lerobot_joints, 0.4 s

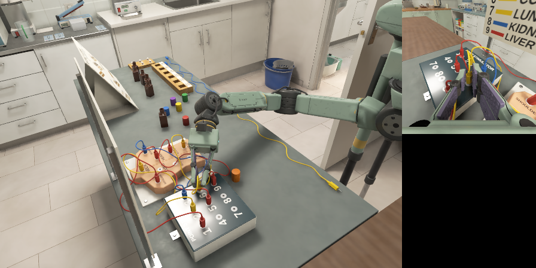R joints 76 78 -70 86 -56 62 -53, 829 -161 86, 56 72 -41, 79 -61 2, 12. Torso joints 568. Base. Camera 1032 283 611, -35 -71 -60, -87 49 -7
{"j1.pos": 75.9, "j2.pos": 77.9, "j3.pos": -70.5, "j4.pos": 85.6, "j5.pos": -55.5, "j6.pos": 61.9, "j7.pos": -52.8, "grip.pos": 10, "t1.pos": 568.5, "forward.pos": 0.0, "left.pos": 0.0, "turn_left.pos": 0.0}

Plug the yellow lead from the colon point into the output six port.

{"j1.pos": 75.6, "j2.pos": 77.5, "j3.pos": -71.5, "j4.pos": 85.1, "j5.pos": -56.3, "j6.pos": 62.4, "j7.pos": -53.6, "grip.pos": 6, "t1.pos": 568.2, "forward.pos": 0.0, "left.pos": -0.2, "turn_left.pos": 0.0}
